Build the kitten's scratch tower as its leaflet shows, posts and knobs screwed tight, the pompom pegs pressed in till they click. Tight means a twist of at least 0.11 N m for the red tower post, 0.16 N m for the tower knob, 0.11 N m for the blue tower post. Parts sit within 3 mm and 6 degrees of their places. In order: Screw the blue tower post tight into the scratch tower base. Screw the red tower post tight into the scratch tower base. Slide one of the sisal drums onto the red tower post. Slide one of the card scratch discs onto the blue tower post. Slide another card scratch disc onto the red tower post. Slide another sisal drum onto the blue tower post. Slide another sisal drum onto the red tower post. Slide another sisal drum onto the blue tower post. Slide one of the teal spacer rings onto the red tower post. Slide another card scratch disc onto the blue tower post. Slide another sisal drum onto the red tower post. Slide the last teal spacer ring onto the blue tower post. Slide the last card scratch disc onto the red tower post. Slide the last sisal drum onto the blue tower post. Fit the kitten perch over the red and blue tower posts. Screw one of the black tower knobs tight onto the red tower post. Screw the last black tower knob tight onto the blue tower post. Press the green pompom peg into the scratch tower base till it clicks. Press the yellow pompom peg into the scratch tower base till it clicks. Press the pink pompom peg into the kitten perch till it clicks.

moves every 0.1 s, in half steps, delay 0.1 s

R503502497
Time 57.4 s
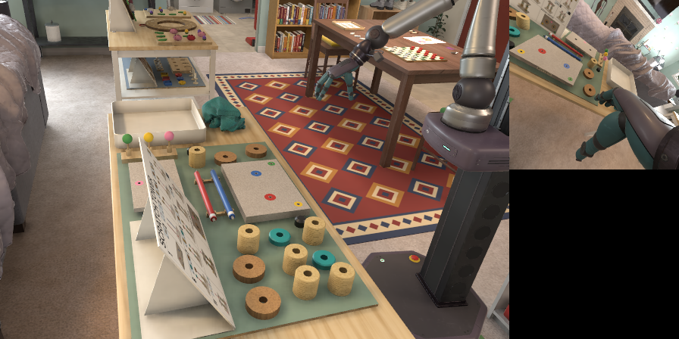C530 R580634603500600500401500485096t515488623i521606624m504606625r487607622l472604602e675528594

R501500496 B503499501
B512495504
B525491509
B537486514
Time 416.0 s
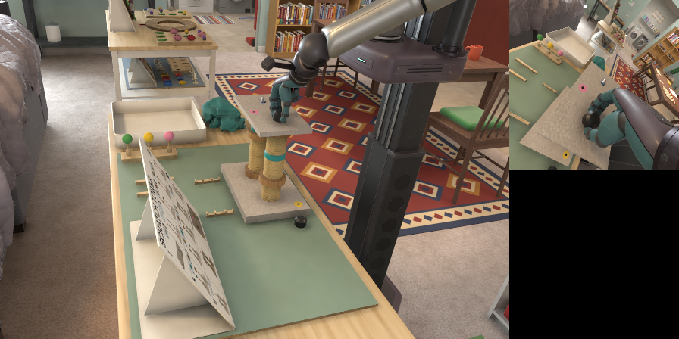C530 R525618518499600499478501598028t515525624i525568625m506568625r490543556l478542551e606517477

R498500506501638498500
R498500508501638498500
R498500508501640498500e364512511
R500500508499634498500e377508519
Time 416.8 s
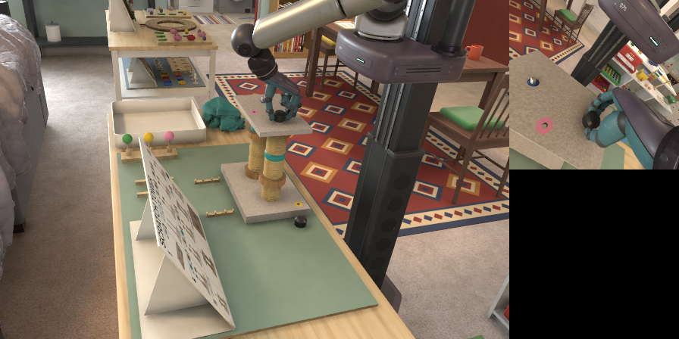C530 R525618518500600501594499534028t514525624i525568625m506568625r490543556l478542551e570523478

Rt500498500i500503500m500503500
R500500506499494502500t500496500i500506500m500505500
R498500506499458502500t501494500i500508500m500508500r500498503l500500502
R501498504499412502500t501494500i500506500m500505500r500498506l501498505e575502483
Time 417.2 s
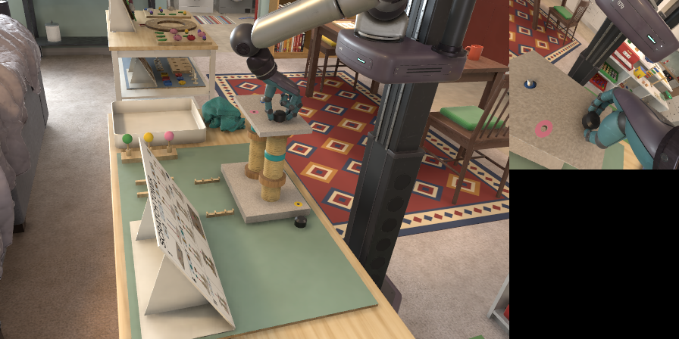C530 R525618518501600500595499532034t514521624i524571625m506571625r490543556l478542551e569523478

R501498502500378500500t501497500m500503500r500498506l500499503
R501498502500364500500i499500500r500500503l501498505
R499498502502360501500t500501500r500500502l500499504e632490494
R499498504502358501500r500500502
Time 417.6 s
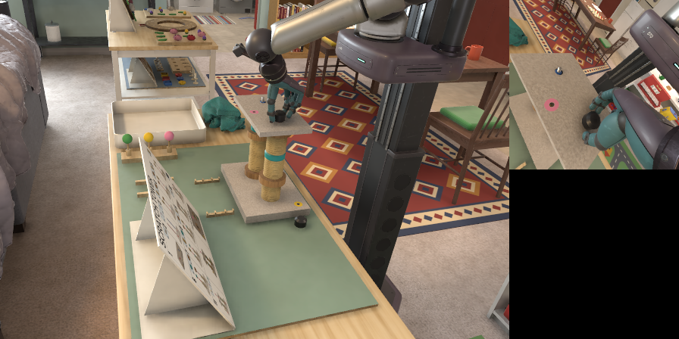C530 R525618518500600500561500579045t515517624i524577625m506576625r490540562l478540556e584522475

R501498504502358501500r500500502
R501498502502360501500r500500502
R501498502499360502500r500500502
R501498502499360502500r500500502
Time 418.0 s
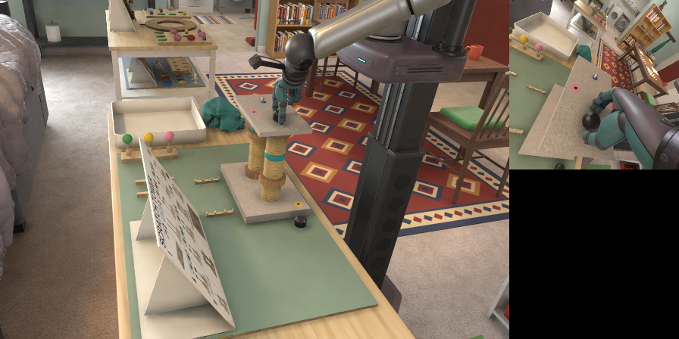C530 R525618519501600500482500598044t515517624i524576625m506576625r490540564l478539559e604517477

R500498506501360502500
R500498506501362502500
R498498506501364502500
R498496501499362502500e317412567
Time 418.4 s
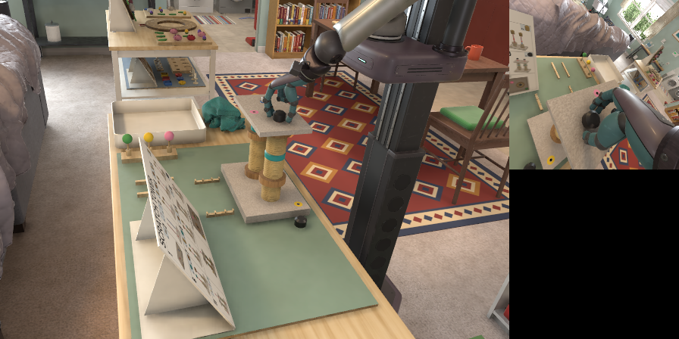C530 R525618519501600500416500554044t515517624i524576625m506576625r490540566l478539559e602499485

R499496498498360501500
R503498495496358499500
R509500496496358499500e346510548
R509500498497360497500e368522545
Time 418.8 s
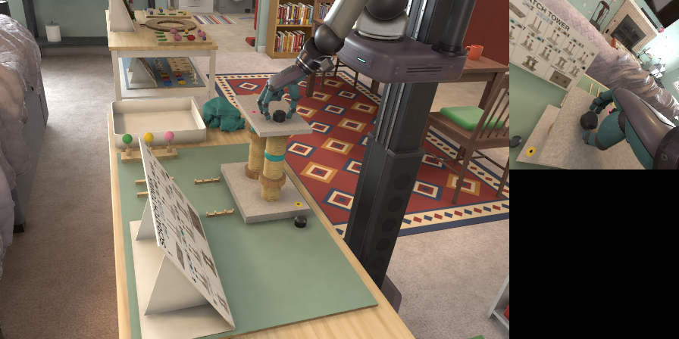C530 R524618519499600502403500476044t515517624i523576625m506576625r490540566l478539559e571488495

R508498502497360497500e390528539
R505498503497360497500e409530532
R504498507497360497500
R504500507499360498500e450536507
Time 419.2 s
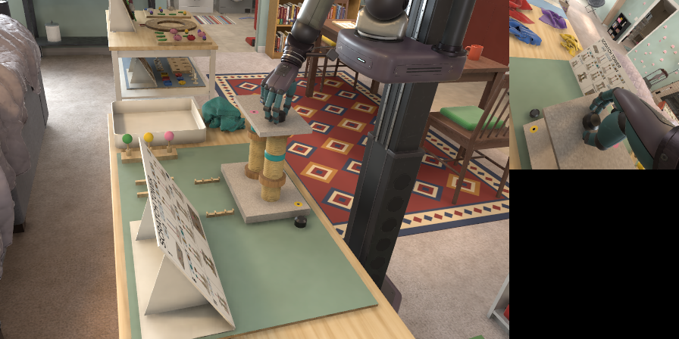C530 R525618518499600501452500412044t515517624i523576625m506576625r490540566l478539559e552492501

R502498509499360498500
R502498507499360498500e484540481
R500498506501360498500
R500500506501360498500
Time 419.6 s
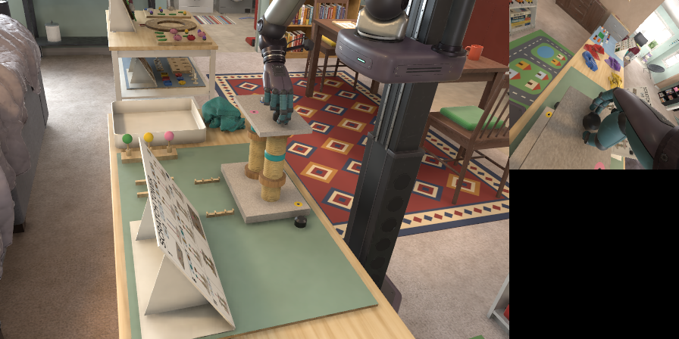C530 R525618518499600500532500405044t515517624i523576625m506576625r490540566l478539559e546498502

R500500506501360498500
R500500506501360498500e535530455
R499498504501360498500
R499498502500362500500
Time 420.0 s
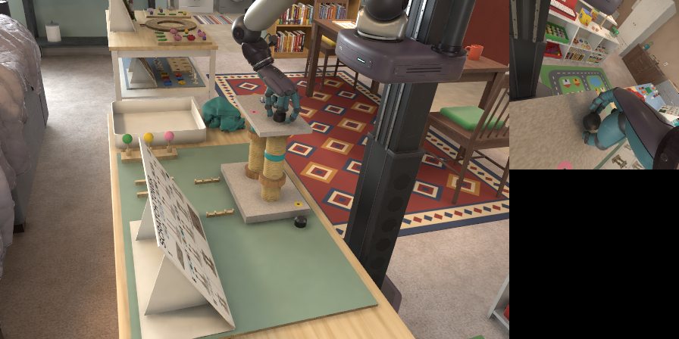C530 R525618519500600500592500460044t515517624i523576625m506576625r490540566l478539559e549503496

R499498502500396500500
hold
R499500504502480501500
Rt500504500i500496500m501497501
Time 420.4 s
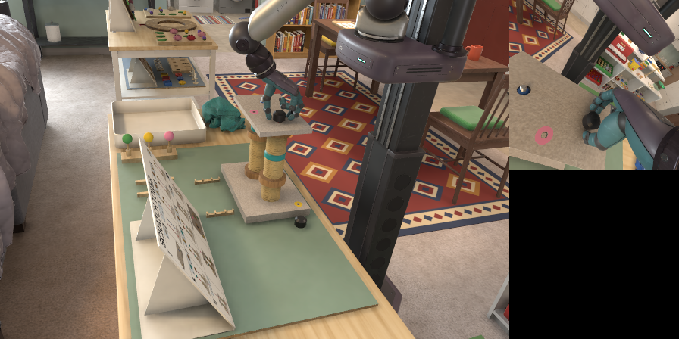C530 R525618519500600500597500524044t515517624i523576625m506576625r490540566l478539559e557505490

R501500502t500512500i500488500m501489501
Rt500506500i500494500m500495500
Rt501507499i500497499m500497499r500500499
Rt501512497i499497499m499496498r500500497l501500498
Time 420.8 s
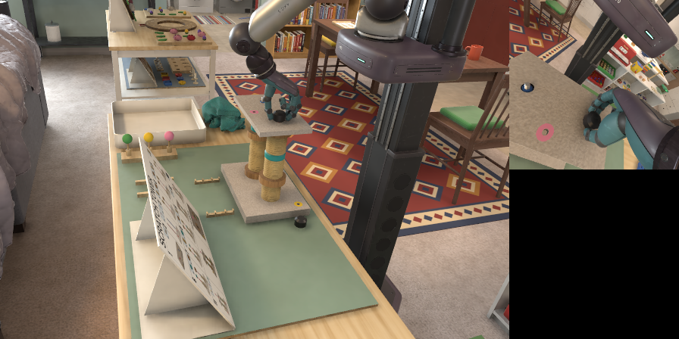C530 R525618519500600500597500525031t515523625i524568626m507570626r490540566l478539559e558505489

Rt502519495i499493498m500493497
Rr500500497l501501497
Rt501518495i499491498m500492497r500500497
Rl500500498
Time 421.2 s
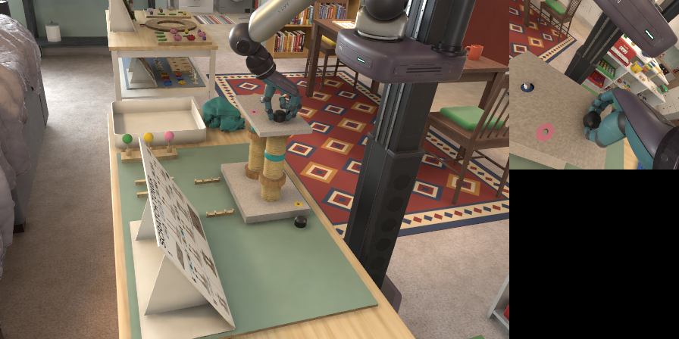C530 R524618519500600500597500525028t515525624i524568625m506569625r490540562l479540556e558505489

Rr500500497l500500498
Rm500492498l500500498
hold
Rr500501497l500501498
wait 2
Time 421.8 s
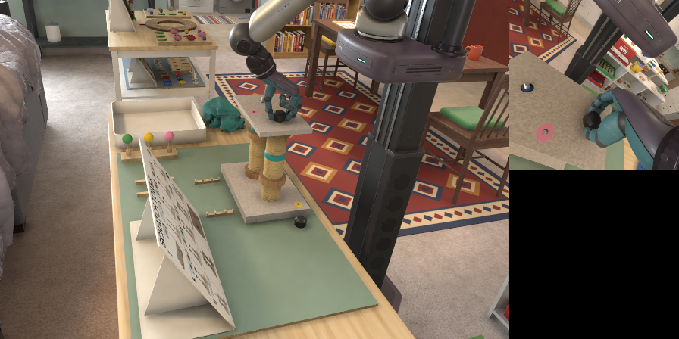C530 R524618519500600500597500525028t515525624i524568625m506569625r490541558l478541553e558505489

R503498503500546500500r500501499l500501498
R503498503500592500500
R503498505498628499500
R501498504498638499500m500494498r499501499
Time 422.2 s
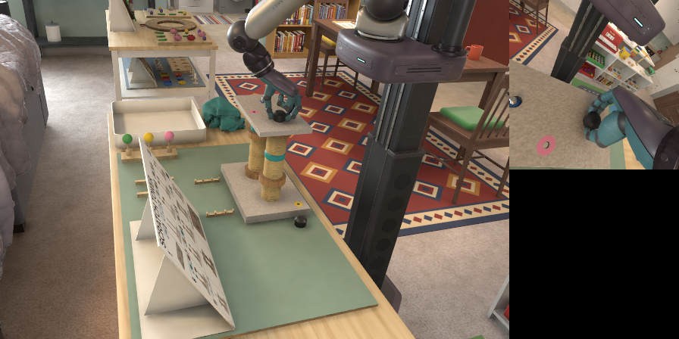C530 R525618519500600501600500495028t514525624i524567625m507568625r490542557l478542551e554505491

R501498502498640499500e456482542
R501498502500642500500
R501498502500642500500
R501498502499642502500
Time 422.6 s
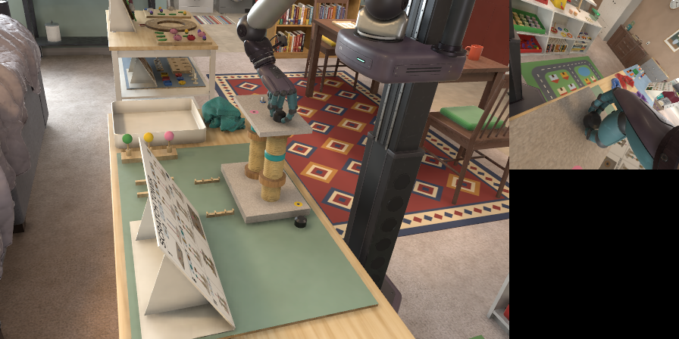C530 R525618519501600501564500423028t513525624i524567625m507569625r490542556l478542551e547502498

R501498504499642502500e506466524
R501498504499640502500t504519495m499492497r500501500
R501498504499640502500e535468501
R501498504500640500500
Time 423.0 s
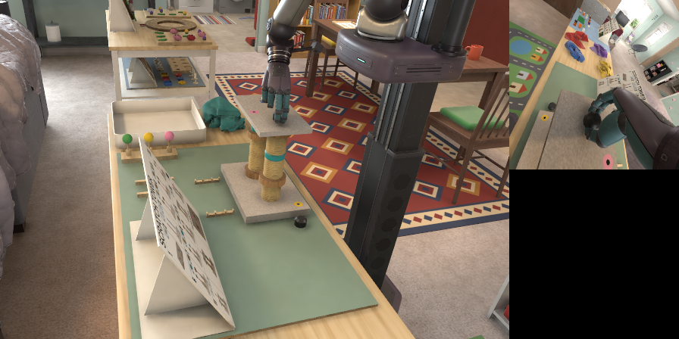C530 R525618518500600500487500401028t514525624i524568625m506569625r490543556l478542551e547496503

R501498504500642500500e575470475
R500498506500642500500
R500498506501640502500
R500498506501638502500e643482453
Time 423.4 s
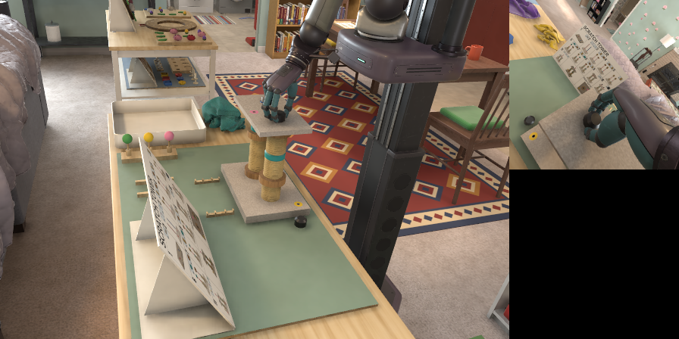C530 R525618518501600499418500442028t515525624i524568625m506569625r490543556l478542551e557490500

R502498507501638502500m500494499
R502498507501640502500
R504498507500638500500
R504500501498634499500e698618427
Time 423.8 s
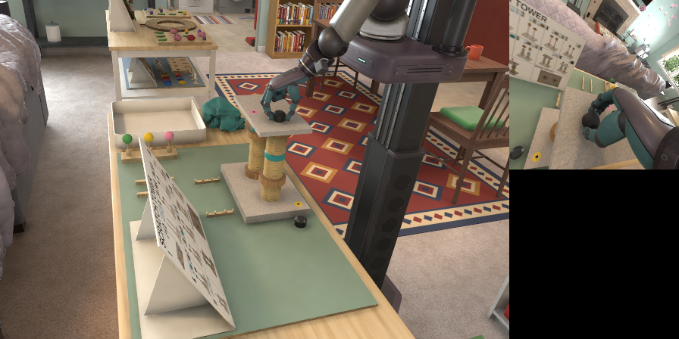C530 R524618519499600501402499520028t518524624i524568625m506567625r490543556l478542551e582489492

R504500499498632499500t498519495m500496499
R502498501500634500500e589638445
R501498502502636501500
R499498504502638499500
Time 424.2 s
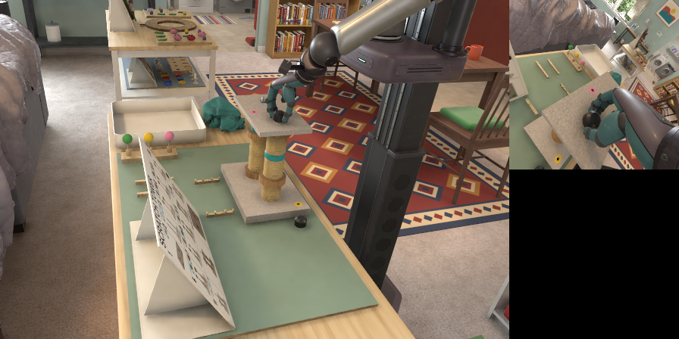C530 R525618518500600499446501584028t516525624i524568625m506568625r490543556l478542551e609509481

R499498504502640499500
R501498504501640498500
R501498504501640498500
R500500506499640498500e364520499
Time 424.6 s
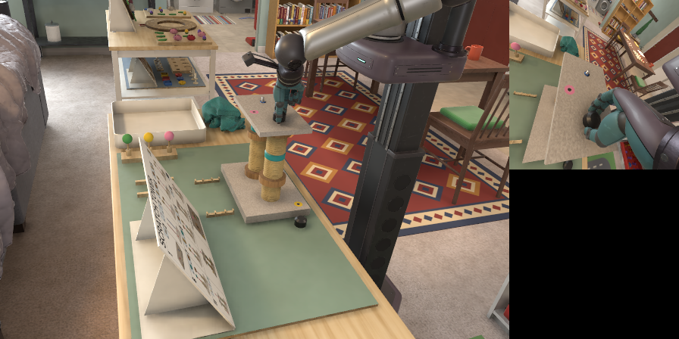C530 R525618518499600500525500597028t515525624i524568625m506568625r490543556l478542551e598522475

R500500506499640498500
R502500507499638498500
R503498505499606498500e406500518
R503498505498562499500t501517496
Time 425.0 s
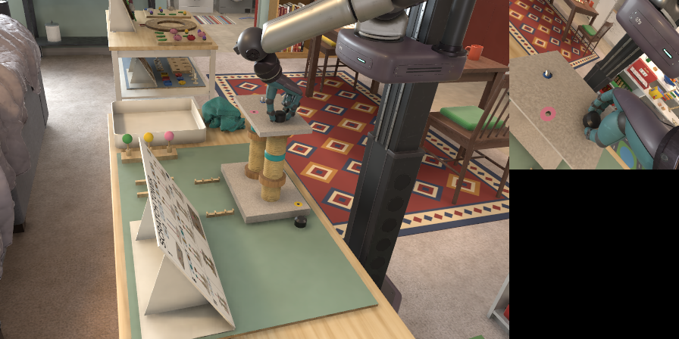C530 R525618518500600501588500548028t514525624i524568625m506568625r490543556l478542551e576524476

Rt501508498i499496499m500497499
Rt501500500i500501500m500501500
Rt501498500i500503500m500503500
R501500504500498500500t500496500i500505500m500505500
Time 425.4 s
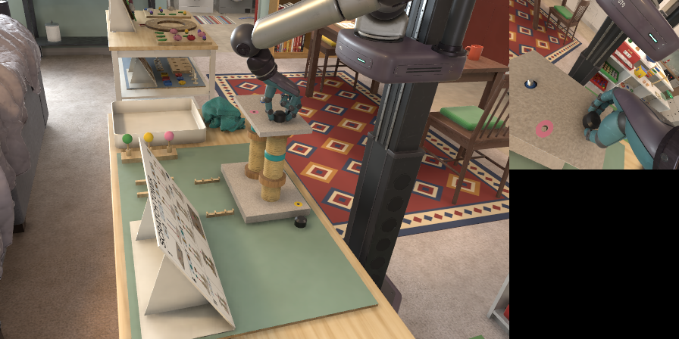C530 R525618518500600501595500532031t514523624i524569625m506569625r490543556l478542551e570524477

R501500504500466500500t500494500i500508500m500507500r500499502l500499501
R501500504500422500500t500494500i500506500r500498506l501498505
R501498502498382499500t501497500i500503500r500499504l500498504e598500483
R502498501500366500500r500497504l501498504
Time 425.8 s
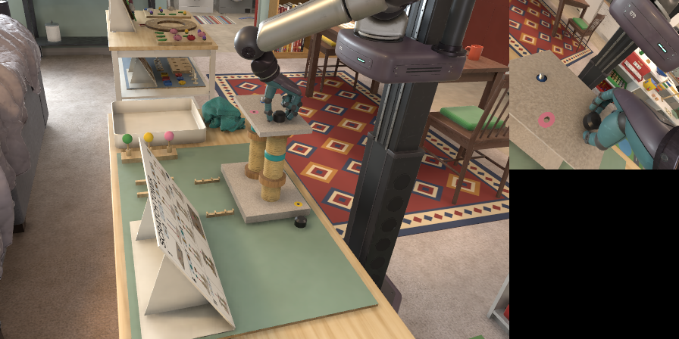C530 R525619519500600500584500555044t514517624i524576625m506576625r490541560l478540553e574524476

R501498502500360500500r500498504l500499504
R501498502502360501500l501499504e634484503
R501498504502360501500l500501503
R501498502501360502500r500501502l501500502
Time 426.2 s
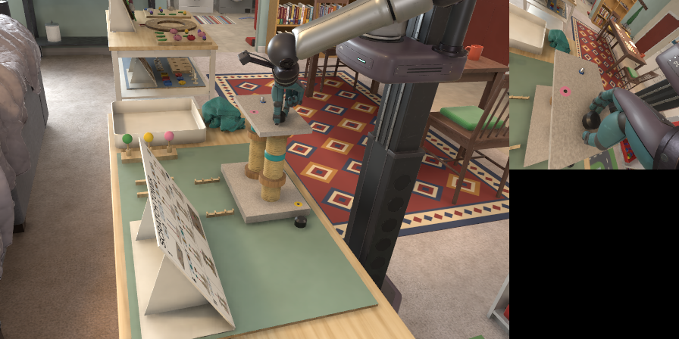C530 R525619519500600500517500598044t515517624i524576625m506576625r490539564l478539558e594522475

R501498502499360502500
R501498502499358502500
R501498504502362501500
R500498506501366502500
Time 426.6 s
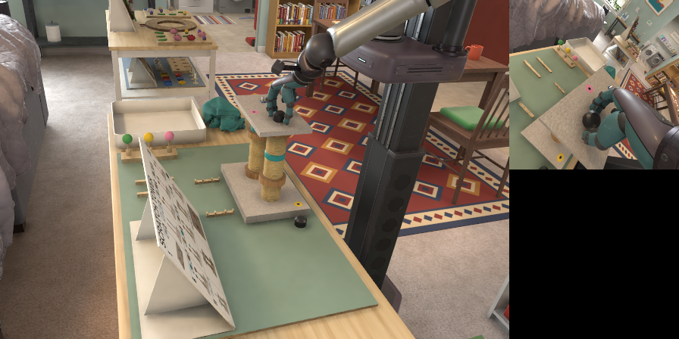C530 R525619519501600499439501579044t515517624i524576625m506576625r490540566l479539560e609512479

R500498508501368502500
R499496504499366502500e311396574
R498496499498364501500
R502496494496364499500
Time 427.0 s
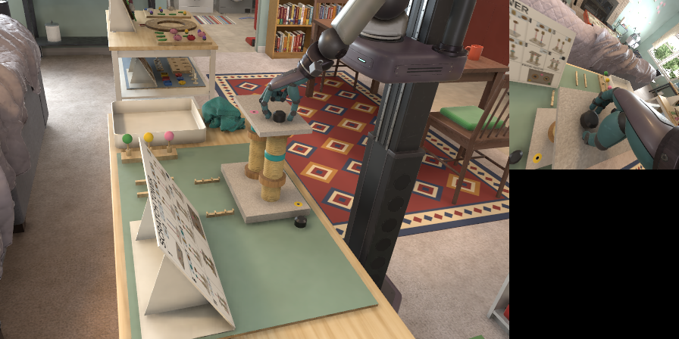C530 R524619520500600502401500513044t515517624i524576625m506576625r490540566l479539560e587491490

R505498495496364499500e345502554
R507498498494366498500
R508498502497366497500e387524544
R505498503497364497500e405526539
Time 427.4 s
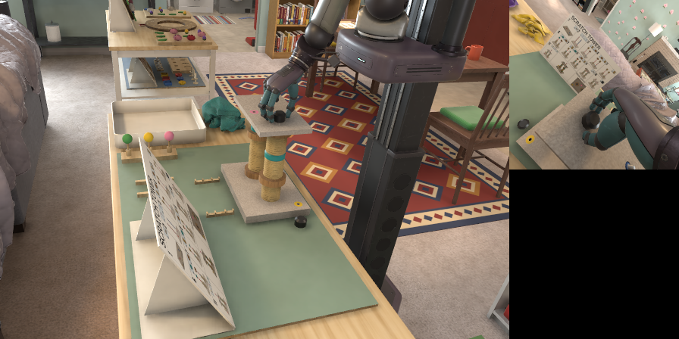C530 R524619518499600501422500438044t515517624i524576625m506576625r490540566l479539560e561489499

R505498505497362497500
R504498507499360498500e444532514
R502498507499360498500
R502498507499360498500
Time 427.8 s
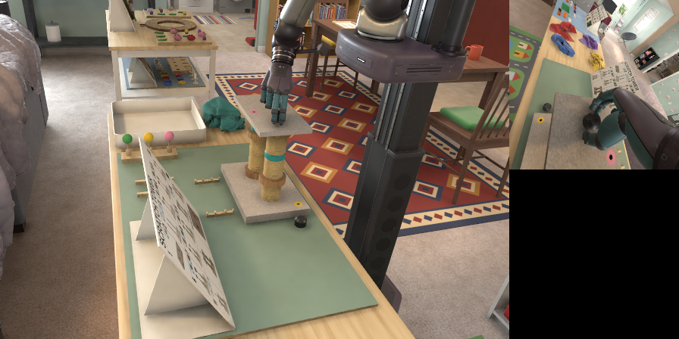C530 R525618518499600500492500400044t515517624i524576625m506576625r490540566l479539560e547493504

R500500506499360498500e490538477
R500500506501360498500
R501500504501360498500
R501498504501360498500
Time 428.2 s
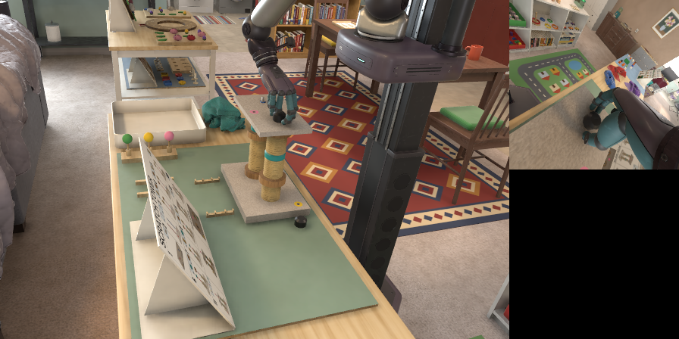C530 R525619519500600500568500427044t515517624i524576625m506576625r490540566l479539560e545499501

R501498504500360500500e543526454
R499498504500360500500
R499498502500378500500
R499498502502420501500
